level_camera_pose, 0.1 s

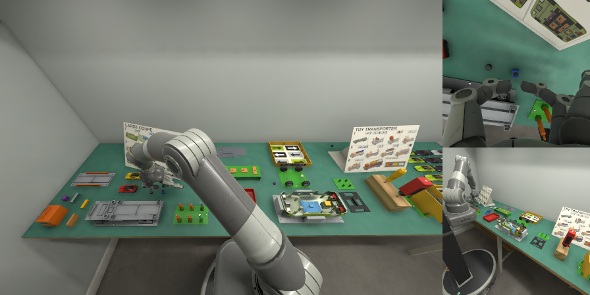R -341 749 428, 3 100 1, 98 -3 20, 16, tips 0 -21 158, 30 125 157, 0 18 160, -30 119 162. Base. Camera 812, 0 71 70, 100 0 0
R415687357503600501598497520016t500500500i500500500m500500500r500500500 B500500500

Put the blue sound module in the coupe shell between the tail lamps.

R415691357503600501597497523016i500499501r500506494
